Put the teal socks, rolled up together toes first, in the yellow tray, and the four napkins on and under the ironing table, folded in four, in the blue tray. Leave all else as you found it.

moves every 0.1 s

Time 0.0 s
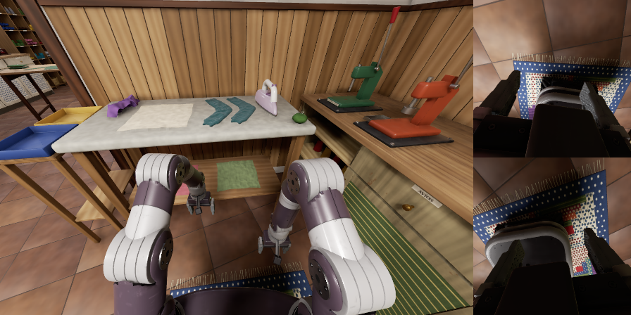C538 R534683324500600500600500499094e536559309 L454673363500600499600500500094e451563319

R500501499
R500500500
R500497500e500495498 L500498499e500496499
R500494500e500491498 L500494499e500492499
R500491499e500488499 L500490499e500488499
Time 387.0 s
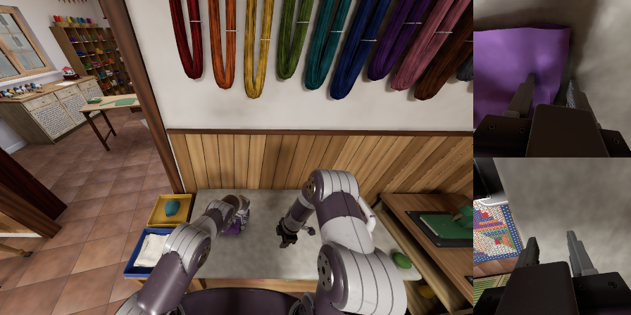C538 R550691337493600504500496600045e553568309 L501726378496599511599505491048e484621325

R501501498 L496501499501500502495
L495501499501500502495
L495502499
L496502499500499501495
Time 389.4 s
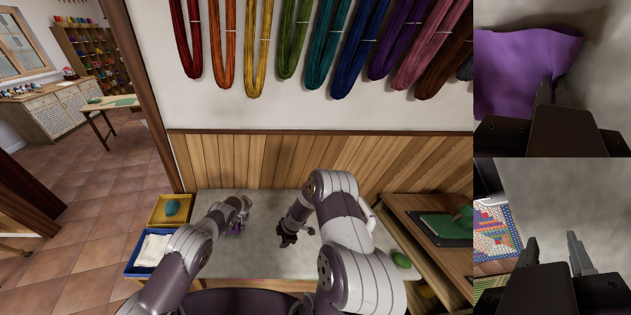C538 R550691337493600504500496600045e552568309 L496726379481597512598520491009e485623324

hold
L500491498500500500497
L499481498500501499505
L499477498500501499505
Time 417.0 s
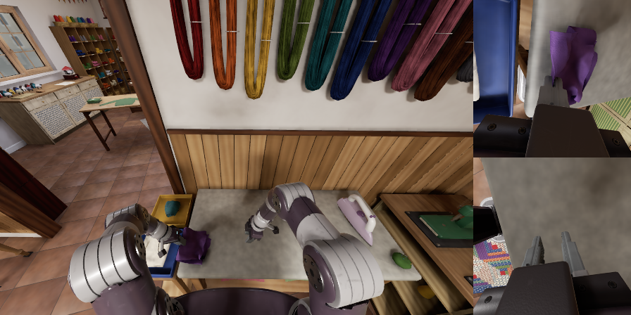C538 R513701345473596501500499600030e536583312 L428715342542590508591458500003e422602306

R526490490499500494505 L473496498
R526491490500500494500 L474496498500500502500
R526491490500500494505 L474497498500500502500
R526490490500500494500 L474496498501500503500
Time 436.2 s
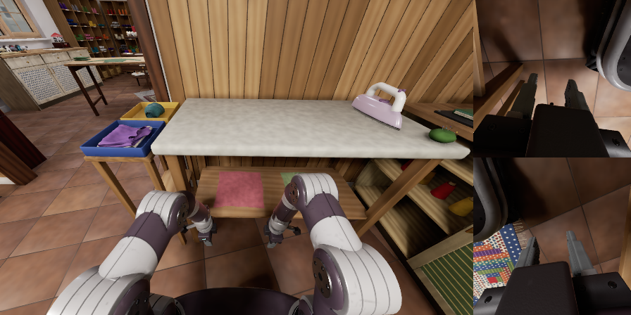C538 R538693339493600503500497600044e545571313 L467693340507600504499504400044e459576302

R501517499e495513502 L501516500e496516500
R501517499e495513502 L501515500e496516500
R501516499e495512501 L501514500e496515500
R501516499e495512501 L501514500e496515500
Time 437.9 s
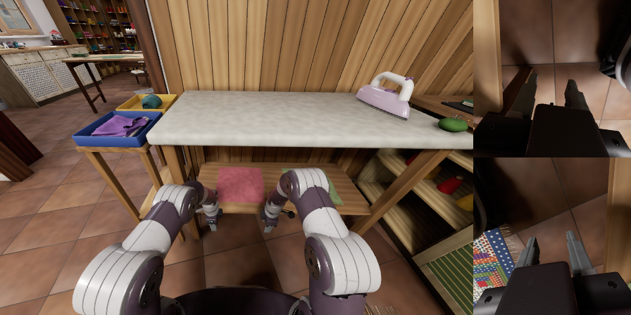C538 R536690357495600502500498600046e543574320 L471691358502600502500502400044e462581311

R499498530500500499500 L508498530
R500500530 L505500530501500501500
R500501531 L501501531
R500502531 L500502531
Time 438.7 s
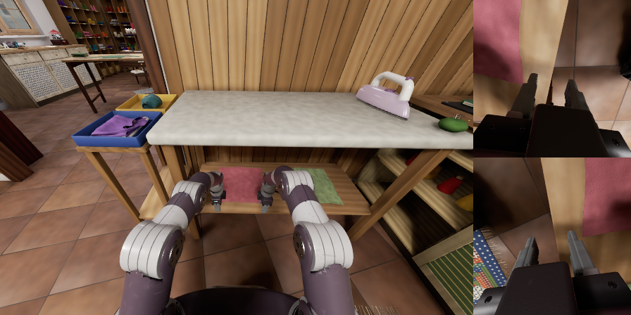C538 R536690383496600502500498600047e542588331 L473691383500600502500502400044e464594327

R500503530 L500502530
R500505522 L498505522
R501508513 L497508513
R500508508 L497508509
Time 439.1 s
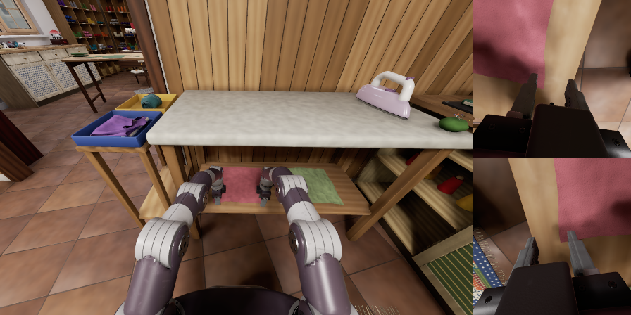C538 R536691394496600502500498600047e542597335 L472692394500600502500502400044e464603332

R500508508 L497508508
R500508509 L497508508
R501508507 L498507508
R501505504 L499504505
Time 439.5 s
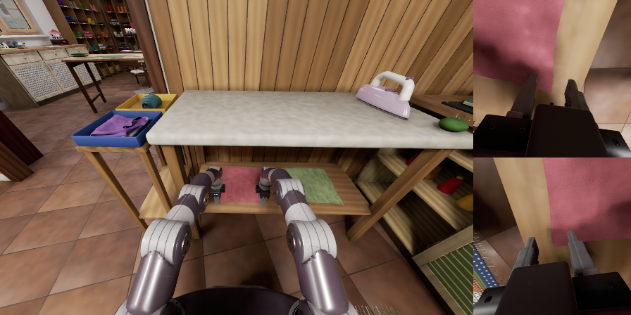C538 R536694397496600502500498600047e542603337 L470695397500600502500502400044e463608335

R500503501
L500500500
hold
hold
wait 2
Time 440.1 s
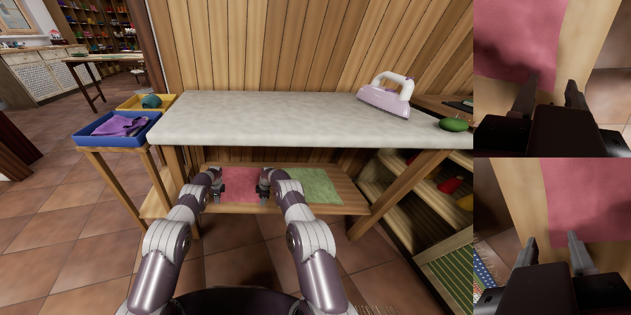C538 R536695398496600502500498600047e542604337 L470696398500600502500502400044e463608335

R500500500 Le497495506
L500501500
R500500500 L500502499
hold
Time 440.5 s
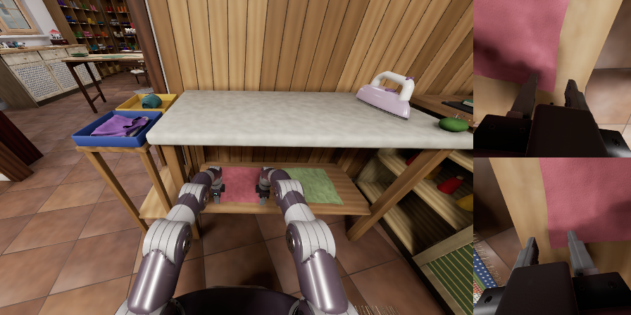C538 R536695398496600502500498600047e542604337 L470696398500600502500502400044e463607336

hold
hold
R500502499 L500501499
R500504499 L500503499
R500506500 L501505499
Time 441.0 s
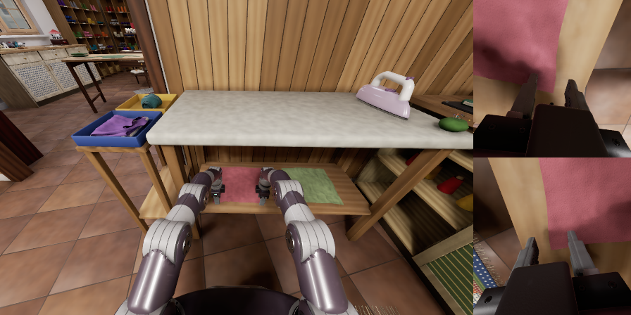C538 R536696398496600502500498600047e542604337 L470697398500600502500502400044e463607336

R501507500 L501506499
R501507499 L500506500499500500500
R501506499 L500505500
R500506499 L500505500
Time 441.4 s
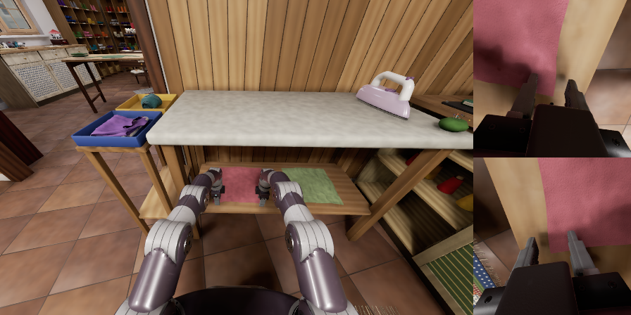C538 R536698398496600502500498600047e542606337 L470699398500600501500501400044e463610336

R500506499 L501506499
R500506499 L500506499
R501506500 L500506499
R501505500 L500505500
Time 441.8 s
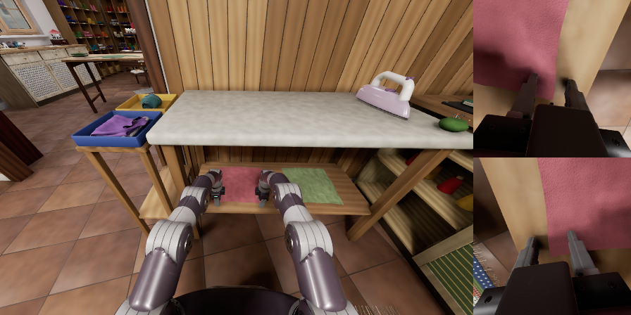C538 R536701398496600502500498600047e542608338 L470702398500600501500501400044e463612336

hold
hold
R500501499 L501500499
hold
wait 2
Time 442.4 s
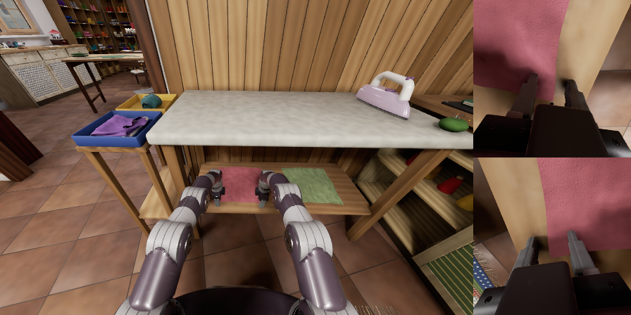C538 R536701398496600502500498600047e542609338 L470702398500600501500501400044e463613336

L500501500
R500502499 L500502500501500501500
R500503499 L500503499
R500503499499500500500 L500504499
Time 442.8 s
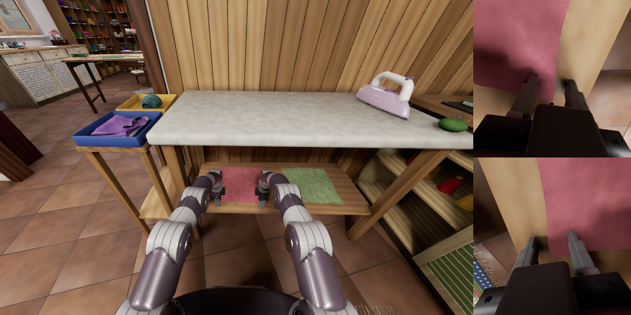C538 R536701399496600502500498600047e542609338 L470702399499600502500502400044e463613337

hold
hold
L500503499
R500503499500500500496
L500503500
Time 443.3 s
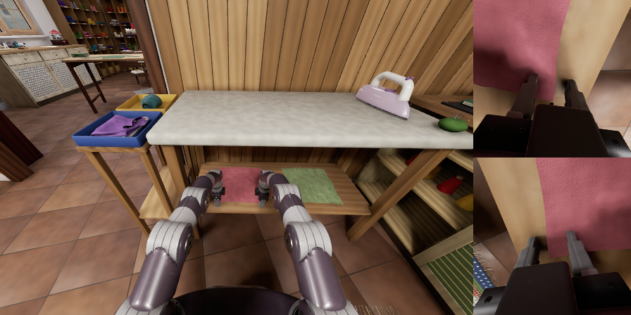C538 R536701399497600502500498600043e542610338 L470702399500600502500502400044e463613337

R501503500500500501494 L500503501501500500493
R501503502 L500503502
R501503503500500500493 L500503505501500500493
R500503503 L501503504
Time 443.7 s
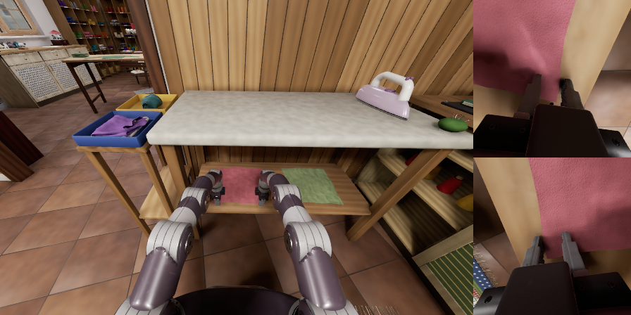C538 R536701400497600503500497600031e542611338 L470702399500600502500502400032e463614337

R500502502500500500495 L501502504501500500493
R500503503 L501502505502500500500
R501503503500500501493 L500502504502500500493
R501503503501500501500 L500502504
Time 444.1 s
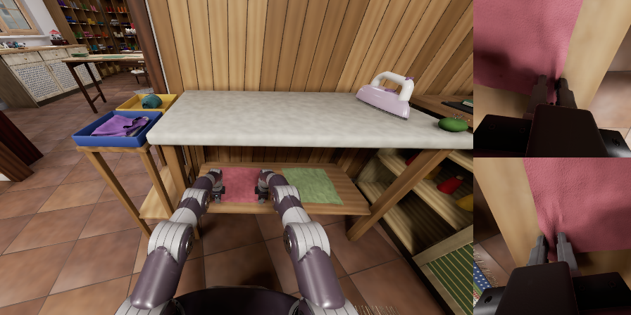C538 R536701401497600503501497600019e542612339 L470702401500600503500503400019e463615337

R501503502501500500495 L500502504502500500494
R500502502 L500503504
R500503502501500500496 L501503503502500500495
R501503502 L501502503
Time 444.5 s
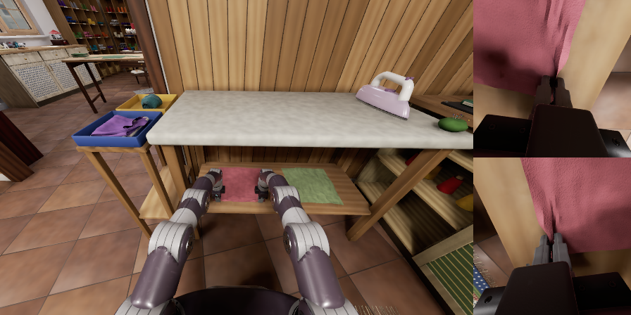C538 R536701403497600505501495600009e542613339 L470702402500600505500505400009e463616337

R501503501501500501500 L501502503502500500500
R501503502502500501497 L500502503502500500497
R500503502502500500500 L500502503503500500500
L500503501502500500497
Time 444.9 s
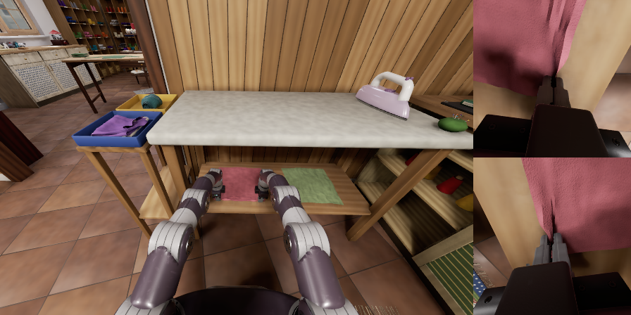C538 R536701404497600507501493600008e542613339 L470702404500600508500508400005e463615337

R501502501
hold
hold
hold
R500498500502499500500 L500500497500500501504
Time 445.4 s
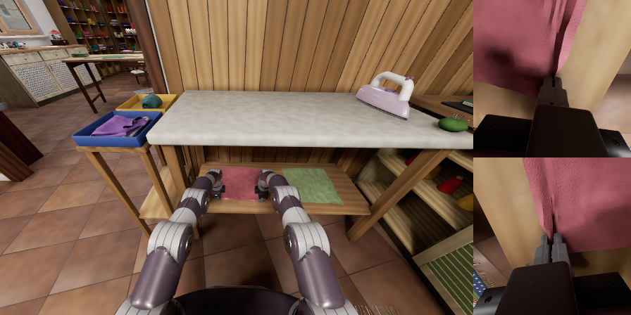C538 R536701403497600507501493600007e542613338 L470702404500600509500509400002e463615337

R500495498 L500497495
R500493497502500501500e496493499 L501494494e498487501
R501492495502500501500e497498497 L501492494e498484501
R501493488 L501492488
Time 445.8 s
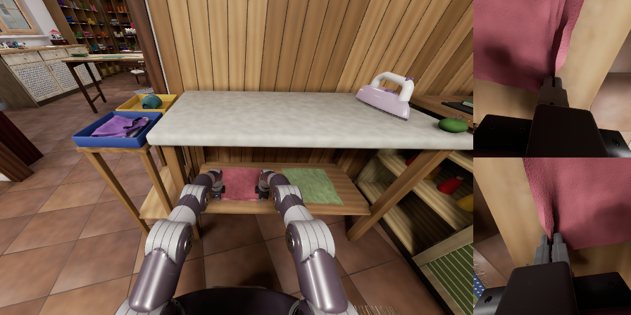C538 R536699402496599509500491600007e542610336 L470700401500600509500509400002e463610336

R501494481 L501493481
R500494477 L502493477
R500494477 L502494477
R501495477 L501495477
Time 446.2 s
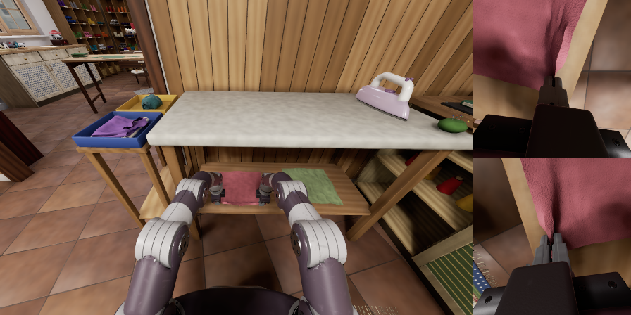C538 R536696392496599510500490599007e542599332 L471697392500600509500509400002e464599333

R501495476 L501495477
R500495474 L500495475499501500500
R500496472 L500495472
R500497471 L499495470499500499500
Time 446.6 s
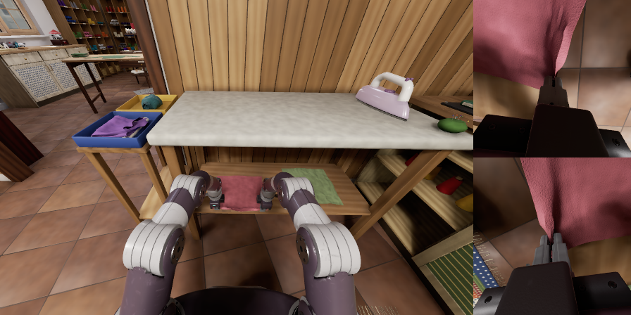C538 R536694383496599510500490599007e542590327 L470695382500600509499509400002e464589328

R500497470 L499496470
R500496470 L499496471499500499500
R500496471 L500496471500500499500
R500497471 L499496471500500499500
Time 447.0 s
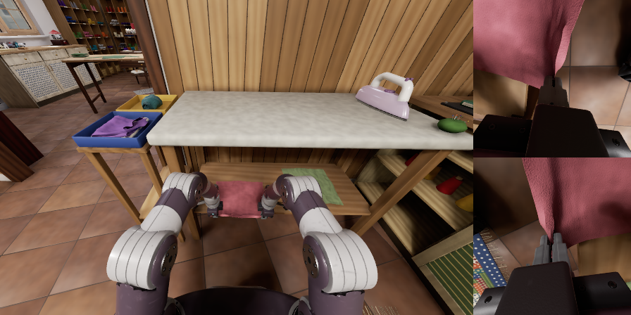C538 R535692369496599510500490599007e542582320 L470693368502600509500509400002e463581322

R499497470 L499496470499500499500
R499497471 L499496471499500499500
R498497470 L498496471
R498497471500500501500 L498496471
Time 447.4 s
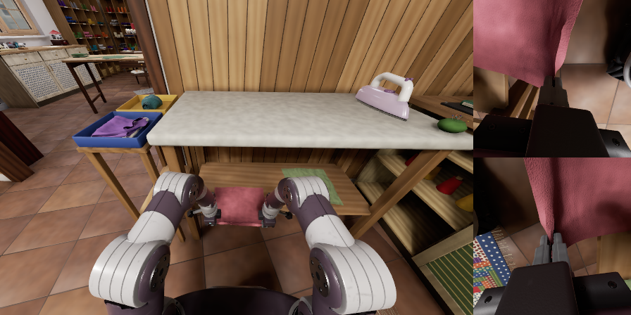C538 R534690356496599510500490599007e541576314 L469691356503600509500509400002e462575316

R498496471 L498496471500500499500
R499496471 L498496471
R499498472499499501500 L497496473
R500500482 L499498483499501500500
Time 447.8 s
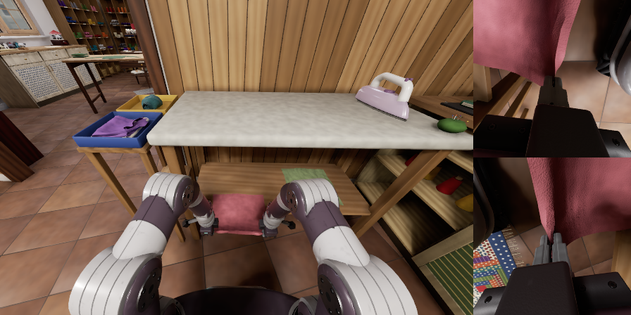C538 R533689345495599510500490599007e541571307 L467689344505599509500509400002e461569310

hold
R501501499
L501500500
hold
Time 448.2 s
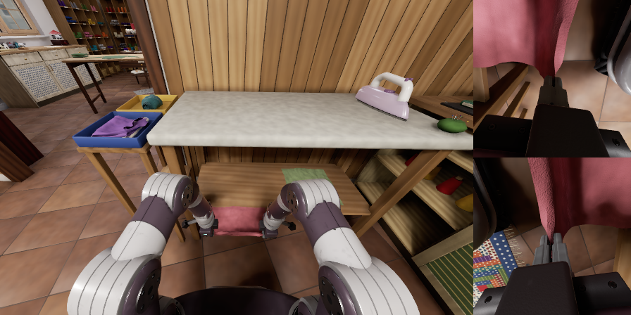C538 R533689344495599510499490600007e541571306 L467689344505600508499508400002e461569309

R500501500
hold
L501500500
R502499499 L501498500
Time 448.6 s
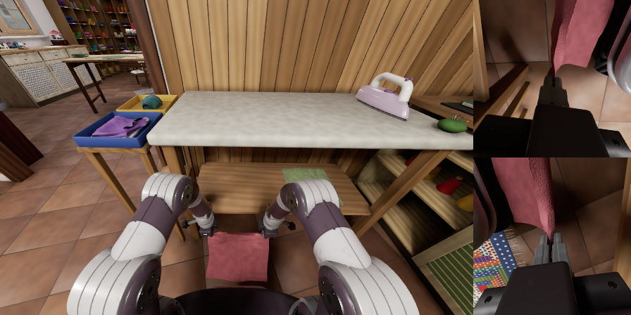C538 R533688344495599510499490600007e541571307 L467689344505600508499508400002e461569309

R502496499e497493500 L501495500e496496500
R501493500e496490501 L501492500e496492501
R501490500e496487501 L501489500e496489501
R501487499e496484500 L501486499e496487500
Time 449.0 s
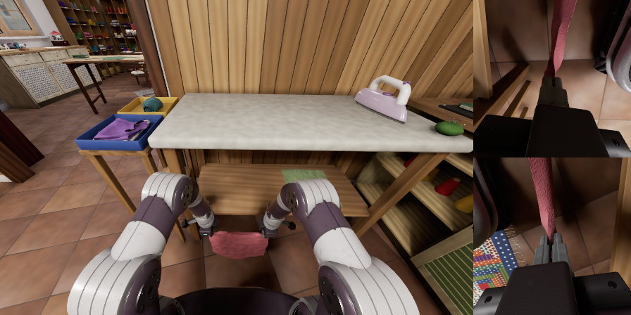C538 R533688344495599510499490600007e541571306 L467688344505600508499508400002e461569309

R501483499e496480500 L501482499e496483500
R501481499e496478500 L502480499e496481500
R501478500e497476499 L502477500e496479499
R502477499e497475498 L501476500e496478498
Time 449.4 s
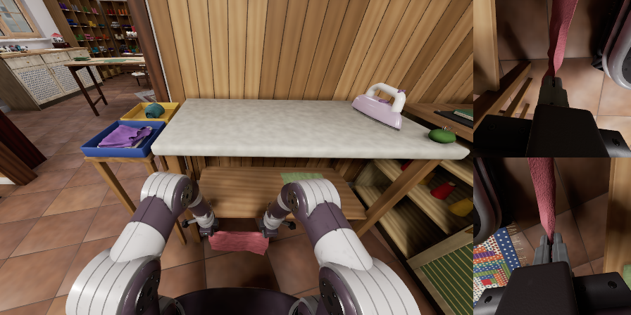C538 R533687344495599510499490600007e541571306 L468688344505600508499508400002e461569309

R502477499e497475498 L501476500e495478498
R501479499e496477500 L501479500e496480500
R501480500e496477500 L501479500e496480500
R501480500e496477500 L501479500e496480500
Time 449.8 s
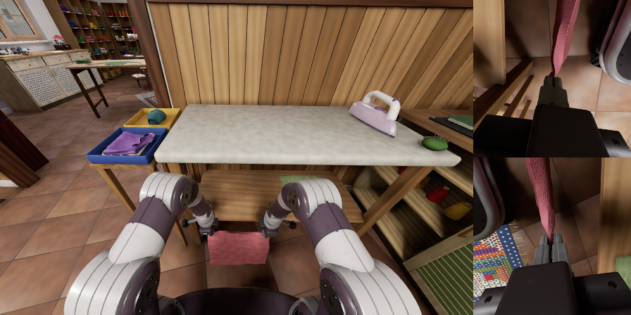C538 R533687344495599510499490600007e542571305 L467687344505600508499508400002e461569308

R501482499e496478501 L502481499e496481501
R501482499e496479501 L502481499e496481501
R502480499e496478500 L501479500e495480500
R502481499e496478500 L501480500e495480500
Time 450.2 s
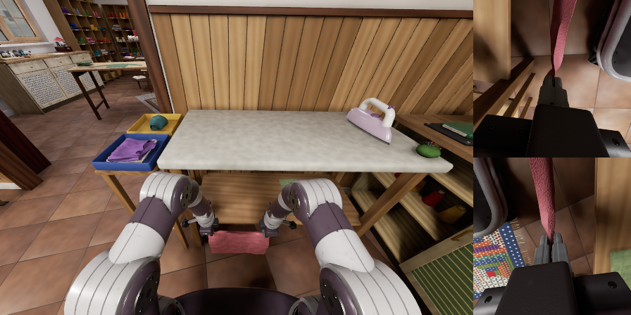C538 R533687344495599510499490600007e542571305 L468687344505600508499508400002e461569308

R501481499e496478500 L501480499e495481500
R501481500e495478500 L502480499e495480500
R501481499e495478501 L502480500e495481501
R502480499e496477500 L501479500e495480500
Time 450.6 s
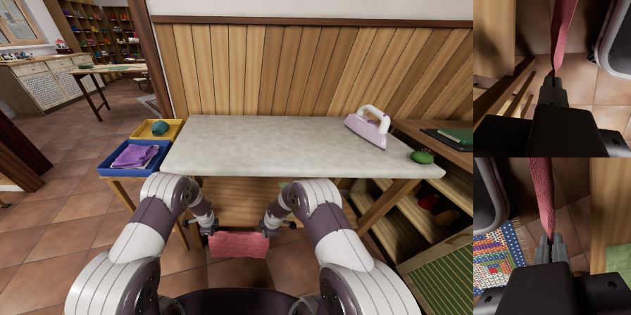C538 R533687344495599510499490600007e542571306 L468687344505600508499508400002e462569308

R502480499e496477500 L501479499e495480500
R501481499e495478501 L501480499e495480501
R501480499e495477500 L502479500e495480501
R501480500e495477500 L502479500e495480500
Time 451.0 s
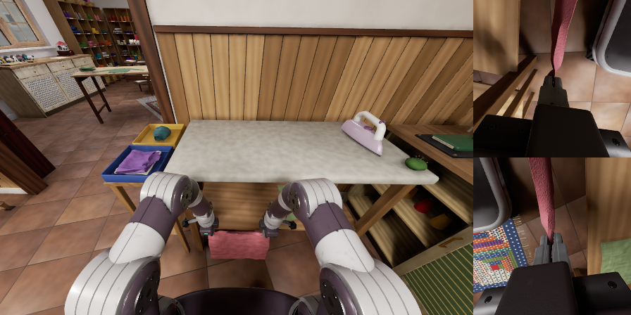C538 R533687344495599510499490600007e542569305 L468687344505600508499508400002e462567308

R502481499e495478500 L502480500e495481500
R502481499e495479500 L501481499e495481500
R502481499e495479500 L501481499e494481500
R501482499e495479500 L501480500e494481500
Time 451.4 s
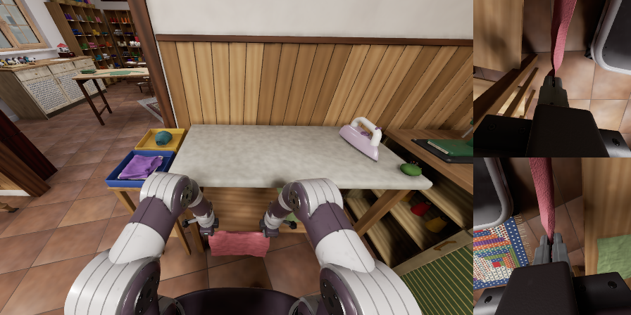C538 R534686344495599510499490600007e542570305 L468687344505600508499508400002e462568308

R501482499e495479500 L502481500e495481500
R502482500e495479501 L502481499e495482501
R502482500e495479501 L501482499e495482501
R501482499e495479501 L501481500e494482501
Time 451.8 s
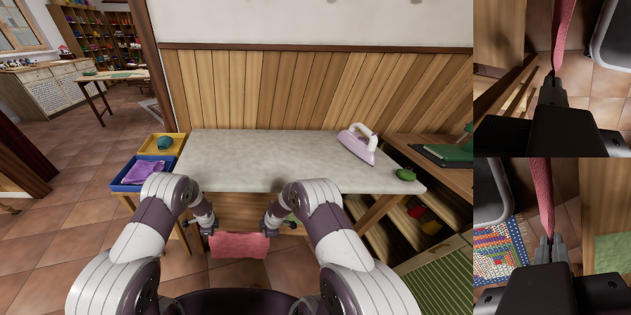C538 R534687344495599510499490600007e543570306 L468687344505600508499508400002e462569308

R501481499e495479500 L502480500e494481500
R502482499e495479500 L502481499e494481500
R502482499e495479500 L502481499e494481500
R502483499e494480501 L501481500e494482501
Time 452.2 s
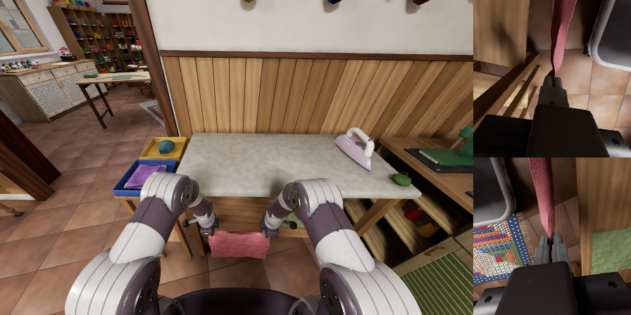C538 R534687344495599510499490600007e543570305 L468687344505600508499508400002e462568308

R502482499e494480501 L501481500e494482501
R502481499e494478500 L502480500e494481500
R501481499e494479500 L502481499e494481500
R501482499e494479500 L502481499e494482500
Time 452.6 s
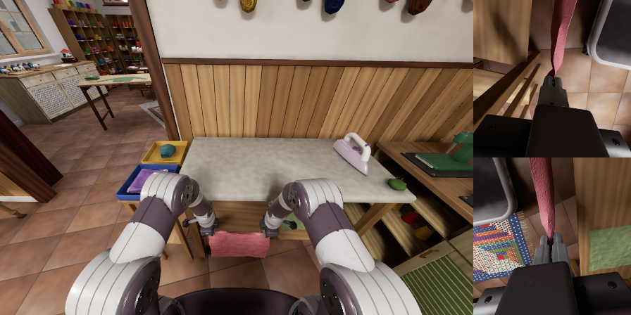C538 R534687344495599510499490600007e543570305 L468687344505600508499508400002e463568308

R502484499e494481501 L502483499e494483501
R502483499e494480501 L502482500e494482500
R502482499e494480500 L501481500e493482500
R502482499e494480500 L501481500e493482500
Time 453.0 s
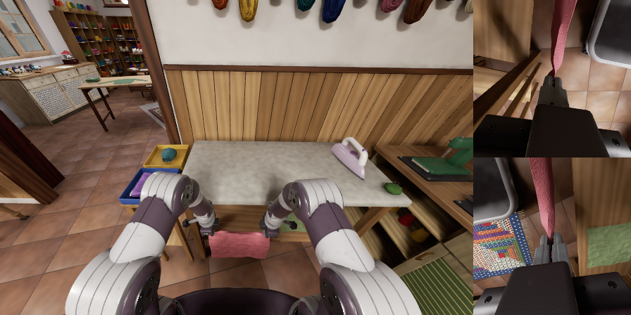C538 R534687344495599510499490600007e543570305 L468687344505600508499508400002e463568308

R502483499e494481501 L502482499e494483500
R502486499e494482502 L502485499e494485501
R502488499e493485502 L502487499e494487503
R502491499e493488502 L502491500e494489504
